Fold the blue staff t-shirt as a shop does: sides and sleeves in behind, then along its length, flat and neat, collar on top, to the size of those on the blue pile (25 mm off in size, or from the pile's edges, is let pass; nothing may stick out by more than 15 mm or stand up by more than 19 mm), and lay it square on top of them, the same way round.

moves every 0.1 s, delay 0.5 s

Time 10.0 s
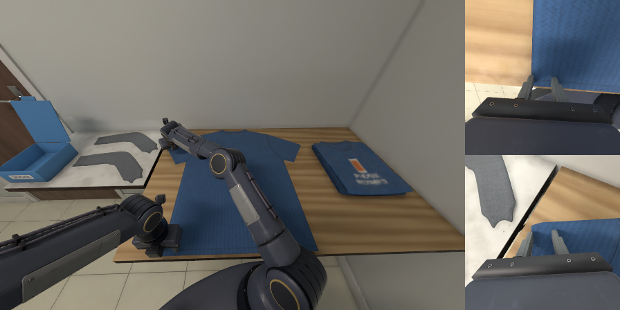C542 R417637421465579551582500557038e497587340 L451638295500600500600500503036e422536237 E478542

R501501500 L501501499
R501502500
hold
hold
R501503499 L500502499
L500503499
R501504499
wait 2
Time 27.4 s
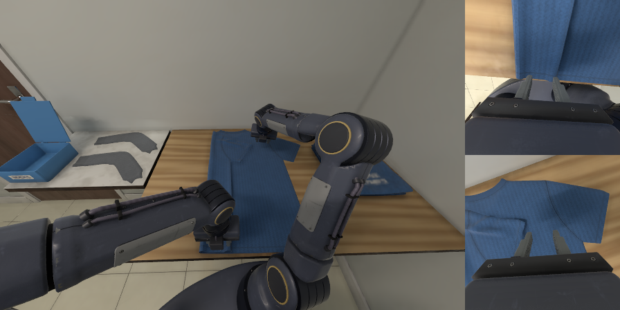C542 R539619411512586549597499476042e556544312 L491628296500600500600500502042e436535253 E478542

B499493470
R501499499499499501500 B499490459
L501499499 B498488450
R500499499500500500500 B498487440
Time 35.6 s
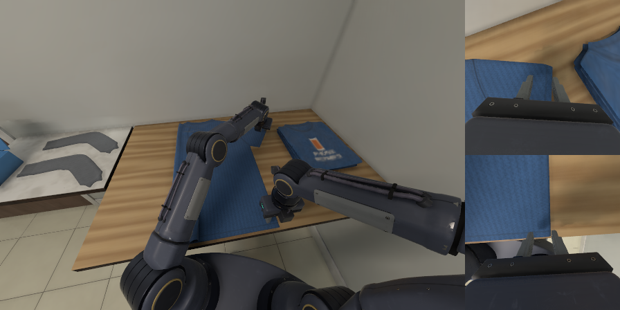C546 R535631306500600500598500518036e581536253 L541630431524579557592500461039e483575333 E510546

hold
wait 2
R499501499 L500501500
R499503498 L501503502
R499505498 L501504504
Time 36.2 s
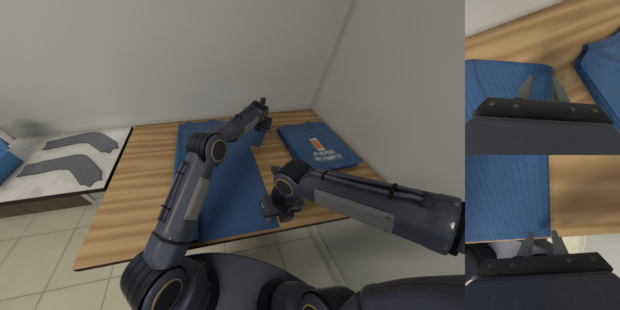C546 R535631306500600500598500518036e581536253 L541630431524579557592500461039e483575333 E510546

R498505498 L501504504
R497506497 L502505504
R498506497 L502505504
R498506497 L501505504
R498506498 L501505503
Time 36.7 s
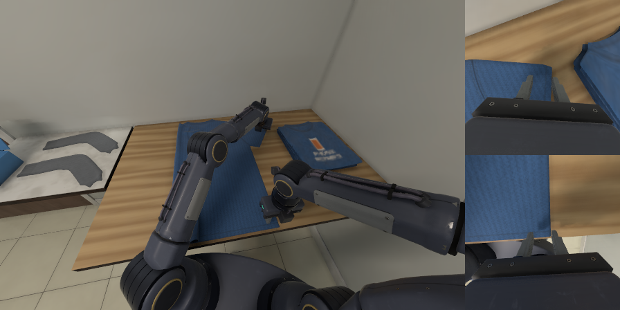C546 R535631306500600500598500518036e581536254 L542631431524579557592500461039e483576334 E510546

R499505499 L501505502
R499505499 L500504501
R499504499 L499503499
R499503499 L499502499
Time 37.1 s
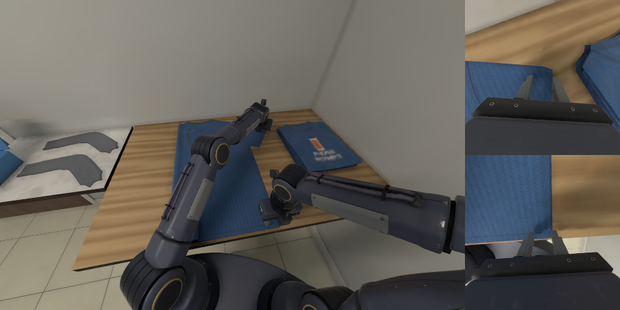C546 R535634305500600500598500518036e581536255 L543633434524579557592500461039e485581335 E510546

R500502499 L499501499
R500502499 L499502499500500500497
R500502499 L499501499500500500496
L499501499500500500509
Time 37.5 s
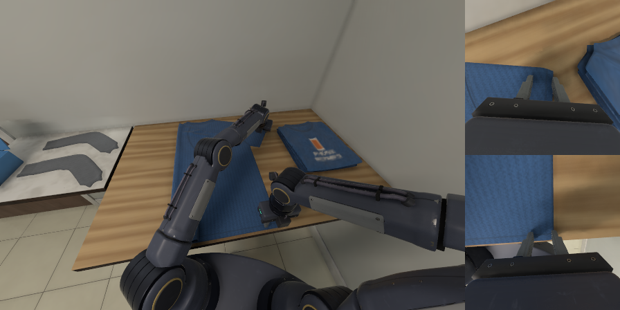C546 R534636305500600500598500518036e580536257 L543635435524579557592500461039e486584336 E510546

hold
hold
L500501499
hold
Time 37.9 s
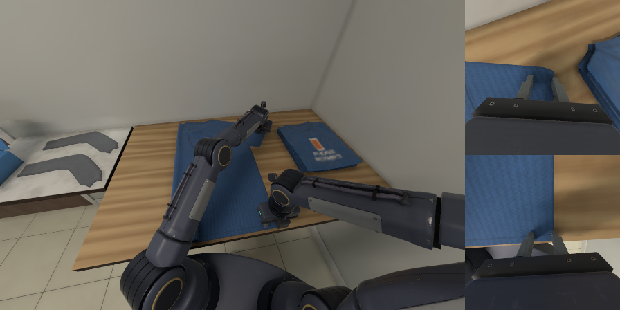C546 R534638305500600500598500518036e580537258 L543636435524579557592500461039e486584336 E510546

hold
hold
hold
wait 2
R499502499500500500494 L498501500500500501494
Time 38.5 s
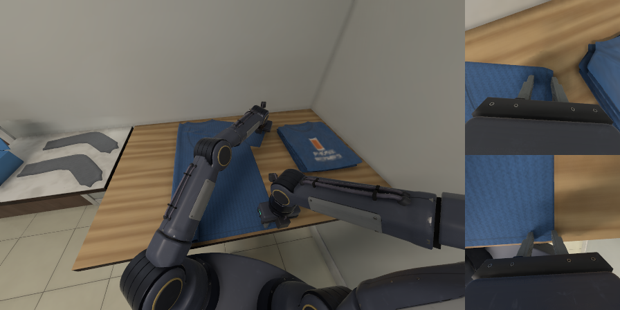C546 R534638305500600500598500518036e580537258 L543637435524579557592500461035e486584336 E510546

R498502499500500500490 L497501500500500501490
R497502499500500500490 L497501500
R497502498500500499492 L497501500500500500490
R497502498 L497501500
R498502498500500500497 L497501500500500500497
R497502499 L497501500
R497502499500500500496 L497501500499500500496
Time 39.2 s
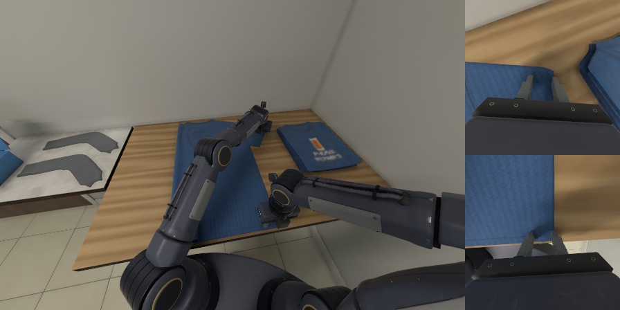C546 R534638305499600500598501518030e580537258 L543637435524579557592500461033e486584336 E510546

R497502498 L496501500
R498502498500500499496 L497501500500500500494
R497502498 L497501500
R497502498500500500494 L496501500500500501495
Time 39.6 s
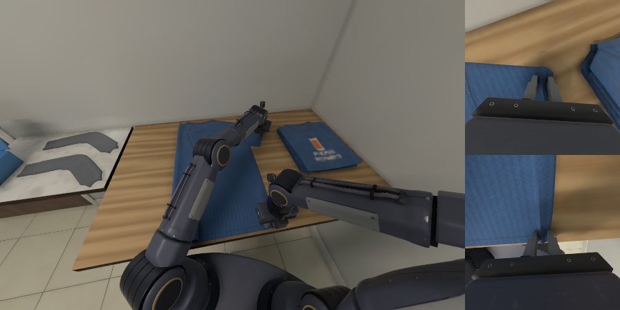C546 R533638304500600500598500518019e580537259 L542637435524578557592500461020e485583336 E510546

R496502498500499500494 L495501501500500501495
R496502498 L495501501
R497502499500500500500
R498502499
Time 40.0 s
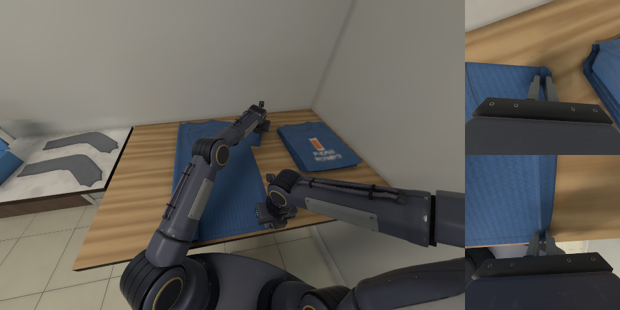C546 R532638304500600500598500518011e580537259 L541637436524579557592500461011e485583337 E510546

R499502499500500500490
hold
hold
R499500499 L498496499499499499500
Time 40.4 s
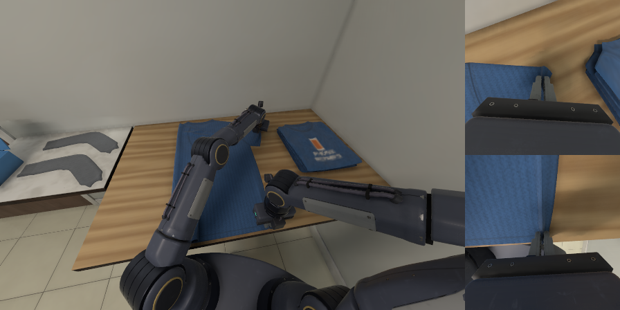C546 R531638304500600500598500518005e579537260 L540637436524579557592500461005e484583337 E510546

R498498499 L496491499499497499500
R497497499500500499500 L495487499499497499500
R498496498 L495485497499497498500
R498495499 L493484497499497498500
R497494499501500499500 L493484497499497498500
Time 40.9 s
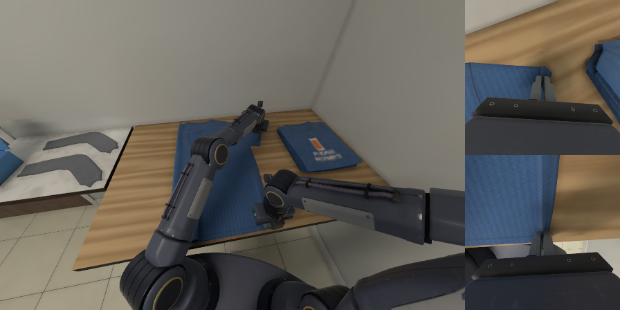C546 R530638304500600500598500518005e579537260 L540637437524579557592500461005e484583337 E510546

R496494499 L491483498499496498500
R496494498500500499500 L490483497499496498500
R496494498500500499500 L489482497499496498500
R495494498 L487482497499495498500
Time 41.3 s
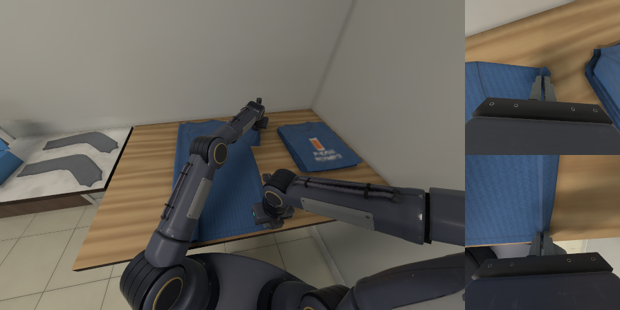C546 R530637303501600500598499518005e579536260 L538632436523579557594497465005e483581336 E510546

R495494499500500499500 L485482496499495498500
R495494499500500499500 L484482496499496498500
R494494498500500498500 L482481496499495497500
R493494498 L481482496498495497500
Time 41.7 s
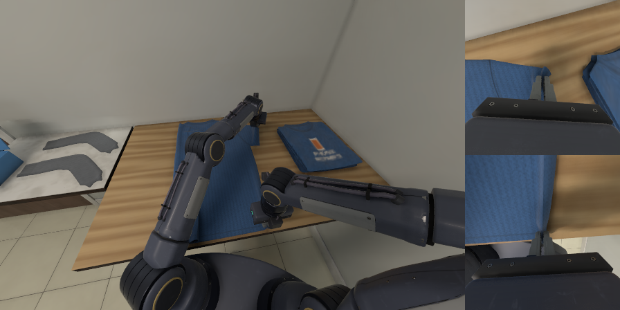C546 R529635303502600500598498518005e579536259 L534625435522579557595494470005e481577335 E510546

R493494498501500499500 L479483495498495497500
R493494498501500499500 L477484495499495497500
R492494497 L475484495499495497500
R491495497500500498500 L475486494499495498500
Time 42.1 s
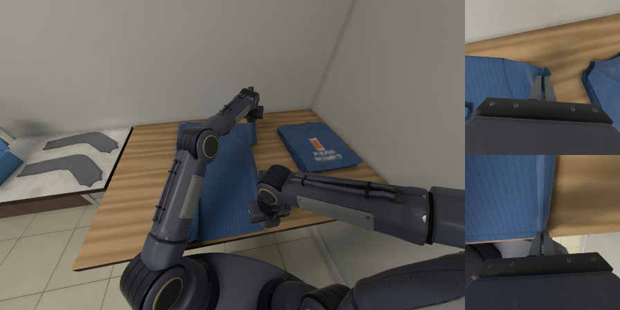C546 R527632303503600501598497518005e578536260 L529619434521579557597491476005e477571333 E510546

R491495497 L474487494499494498500
R491496498500500499500 L472488494499494497500
R491496498500500499500 L471490494499495497500
R490497497500500498500 L470491494499494497500
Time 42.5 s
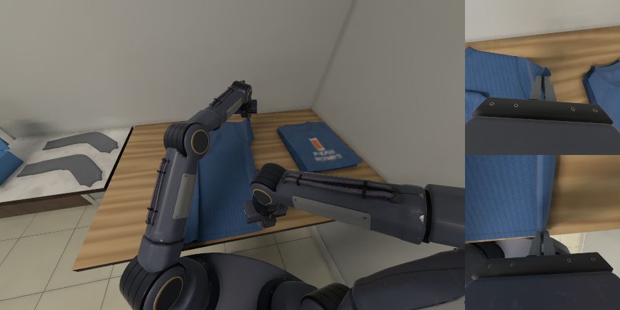C546 R524630303506600501598494518005e577536261 L519611433520580557598486485005e471565330 E510546

R490497497 L471493494499494496500
R490498497501500499500 L470495493499495496500
R490499497501500499500 L470497493499495497500
R490499498500500498500 L470498494500494497500
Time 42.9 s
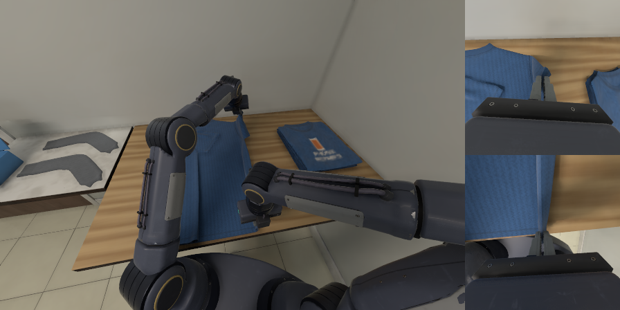C546 R520628302508600501598492518005e575536263 L508605431519580557598482493005e464559326 E510546

R490499498 L470500494500494497500
R491500497500500499500 L471503493499495497500
R491501497501500499500 L472505493499495497500
R491502497501500498500 L472506494500494497500
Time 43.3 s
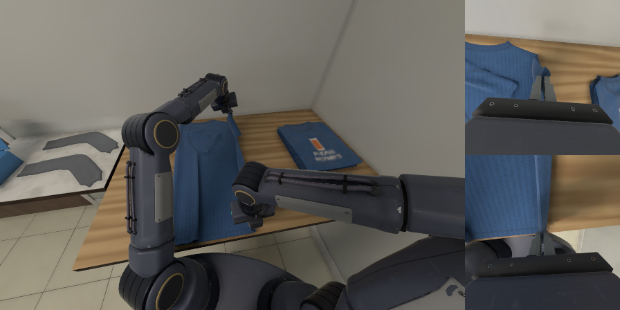C546 R516627301510600502598490518005e573536266 L497603429518580558597477501005e455553322 E510546

R492502498 L473508494500494497500
R492503498500500499500 L475509494500495497500
R493503498500500499500 L477510495500495497500
R493503498 L478512495500495497500
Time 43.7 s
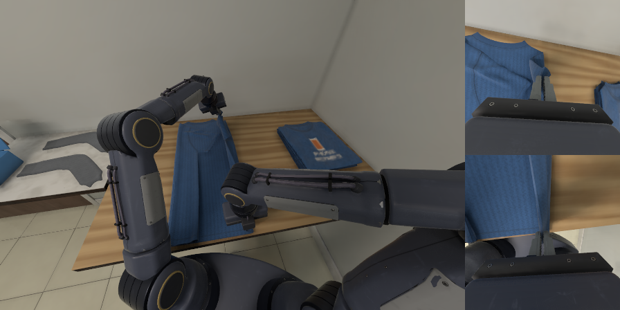C546 R512626300512599502598488518005e569536269 L483603426517579558596472510005e448550317 E510546

R493504498501500499500 L479512495500495497500
R494504497501500498500 L480513495500495497500
R495504497 L483514496500495497500
R495504498500500499500 L485515496500496498500
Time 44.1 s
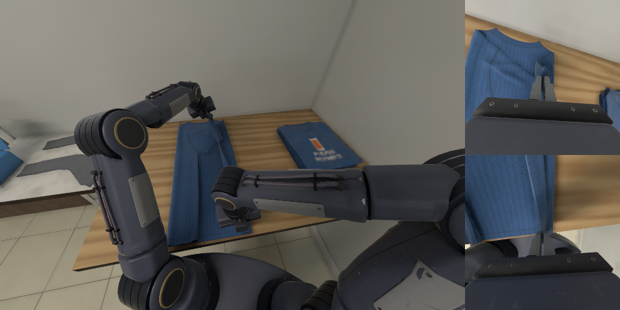C546 R508628300514599502597486518005e566536273 L471607424516579560593468517004e442548314 E510546

R496505499500500499500 L487515496501496498500
R497505498 L488514496501496498500
R497504498501500499500 L489514497500496498500
R497504498 L490514497500496498500
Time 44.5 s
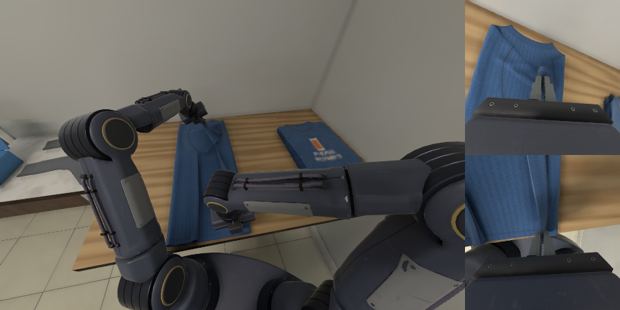C546 R505629299516599503597483518005e562537276 L461613422515578561590463524004e438548312 E510546

R497504499500500499500 L491514497500496498500
R498504499500500499500 L493513498501496498500
R499504499 L494513498501497498500
R499504499500500499500 L495511498500497498500
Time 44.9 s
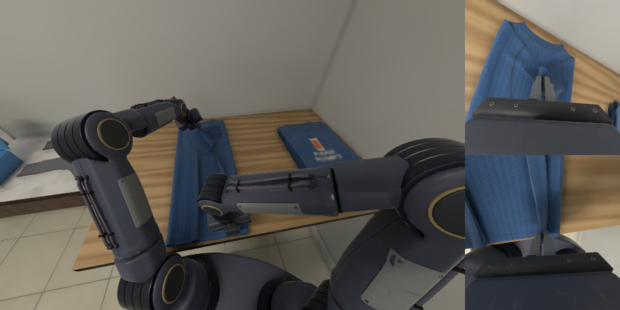C546 R503632299518598503597482518004e559537278 L455619421514577562587460530004e436548311 E510546

R499503498 L496511498500497498500
R499503499 L497510498501498499500
Re500502505 L499505498501499499500
hold
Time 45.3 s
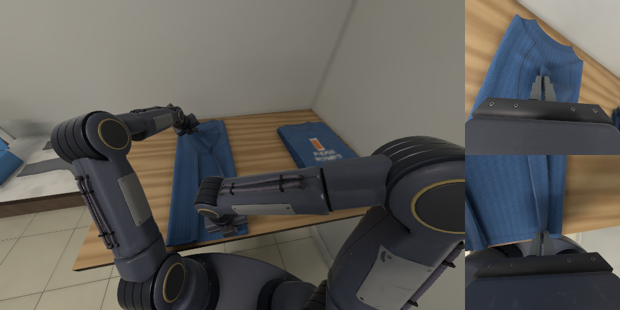C546 R501634299519598504596480518004e556538279 L451626420513576563583457535004e435549312 E510546

hold
hold
hold
hold
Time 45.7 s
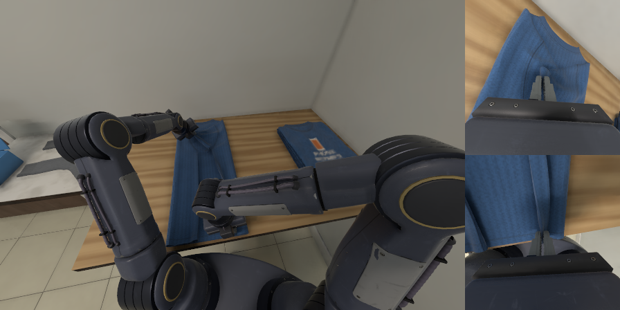C546 R501635298520598503596479518005e555538281 L449631420512576564581455538004e434550313 E510546

R501500498 L501499500
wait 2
L501499499
hold
R501500499500500500510 L501499499499500501504
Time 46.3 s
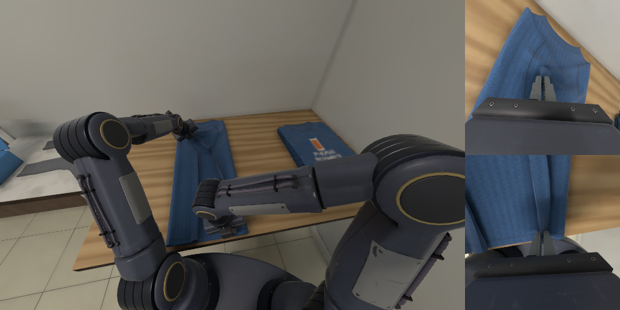C546 R501635299520598503596480518005e555539282 L449632420513575565580454538004e434550313 E510546

R500500499500500502504 L500499498498499504500e506500502
R498500499500500503509 L499500498496498507509
R497499498500500504500 L498500498495498509500
R497499498499500505513 L498500498495498510514
R497500498499500505500 L498499497496498510500
R497500499499500505520 L498499497495498510507
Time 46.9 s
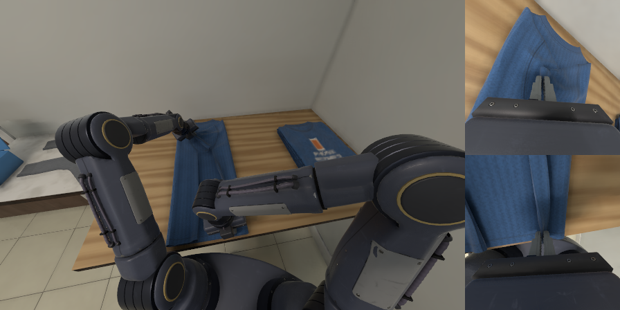C546 R501636298520598503596480518005e555539281 L449632420512576564581456538004e434550314 E510546

R497499499499500505500 L497499497495498509500
R497499498499500504507 L497500497495498509507
R497499498500500504500 L497500497495498509500
R497499499500500505507 L497499497495498509507
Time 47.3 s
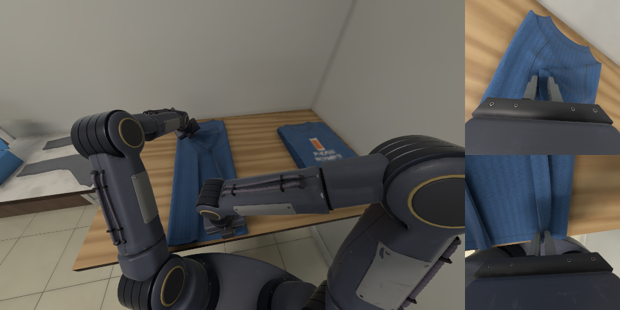C546 R499635298513599502597486518013e557538281 L448632419499581558585470543021e440549315 E510546

R497499499499500505500 L497499497496498510500
R497499498499500504500 L497499496496498509500
R497499498 L497500496
R497499498500500501500 L497500496499499502500
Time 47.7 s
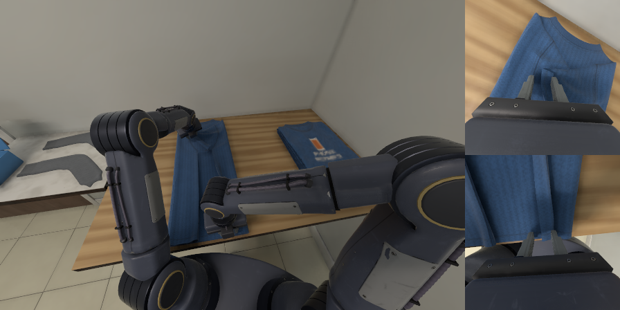C546 R498635298507600501598493518035e559538280 L447632419486584552587485547035e448550317 E510546

R497499499 L496500496
R498499499 L497499496
R498498499 L495499495
R497498498 L495499494
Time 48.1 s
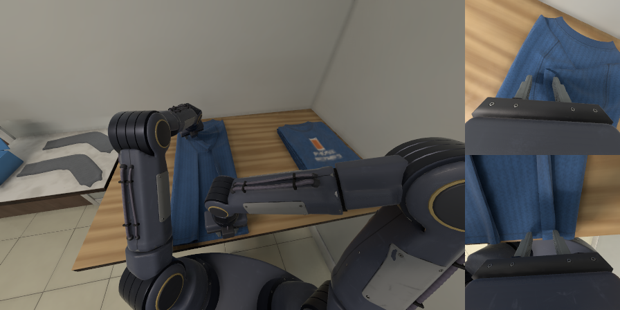C546 R496635297501600500598499518042e562538279 L445632418474585546586499550042e454551319 E510546

R497498498 L494499494
R497498498 L494499494
R497497499 L494499494
R497497499 L494499493
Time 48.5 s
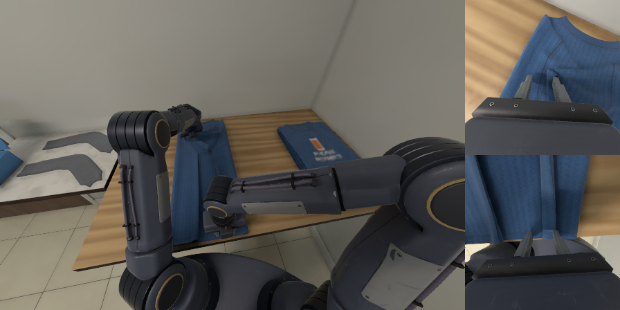C546 R495635297500600500598500518042e561538279 L444633416473585546586500551042e454550318 E510546

R497496499 L494499493
R497495499 L495498493
R497493499 L495496493
R497492500 L495494493500501500500
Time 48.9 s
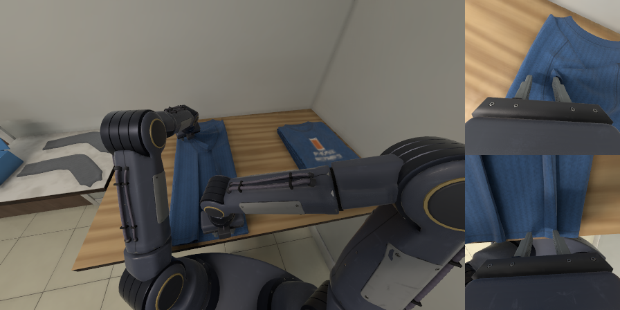C546 R494634297500600500598500518042e560538280 L441633414473585546586500551042e452549317 E510546

R497491500 L494493493500502500500
R499490500 L494491493500503500500
R499488501 L495486492500504500500
R499487502 L495483492500504500500
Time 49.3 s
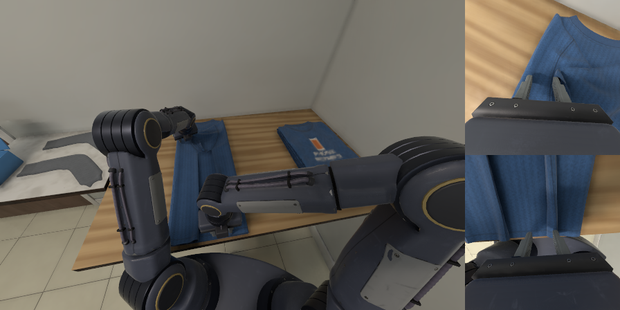C546 R492632297500600500598500518042e560538280 L438632411473585546586500551042e451548315 E510546

R499486502 L495480492500503500500
R500486502 L495479492500503500500
R500491501 L498486494
L499495497500501500500
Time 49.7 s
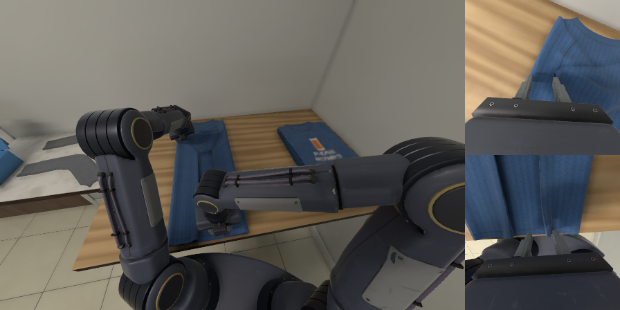C546 R491629297500600500598500518042e560538279 L436630409474585546588500548042e448546311 E510546

hold
hold
R501499499 L501499499
B493501509
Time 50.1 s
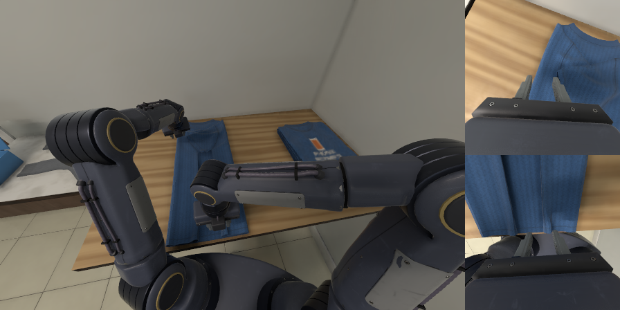C546 R491623298500600500598500518042e561537278 L434622406477585548590500544042e444543305 E510546

B481501525
B468502541
B458502554
B453502562
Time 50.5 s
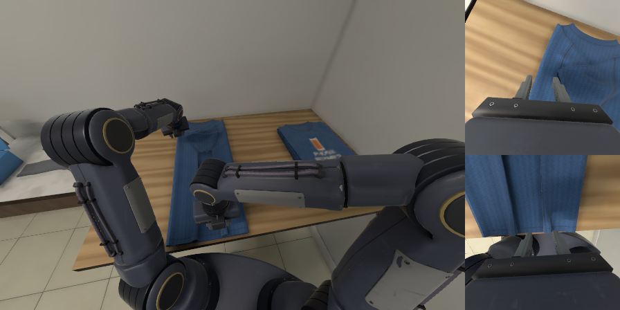C546 R491622299500600500598500518042e561537278 L433621406478585548590500543042e443542304 E510546

B450501567
B451501565
B457502556
B466502545
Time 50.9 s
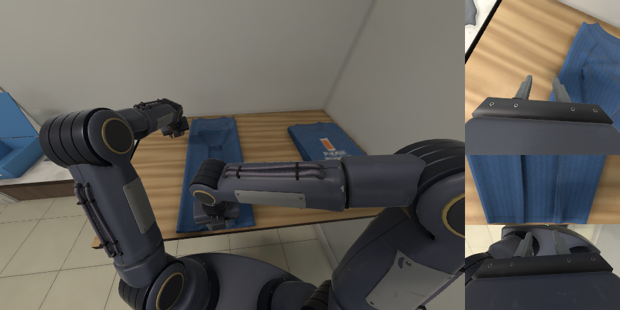C546 R491622298500600500598500518042e563537278 L433621405477585548590500543042e445542307 E510546

B478502529
hold
hold
hold
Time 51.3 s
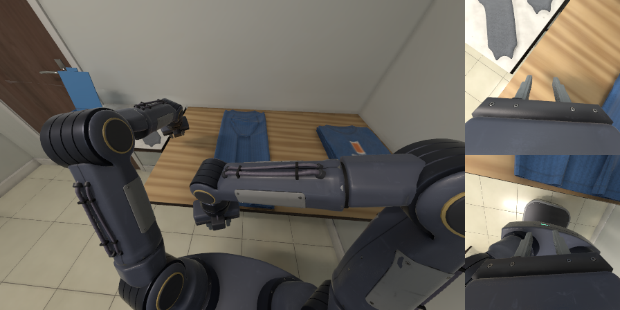C546 R491622299500600500598500518042e563537279 L433621406478585548590499543042e445542308 E510546

hold
hold
hold
hold
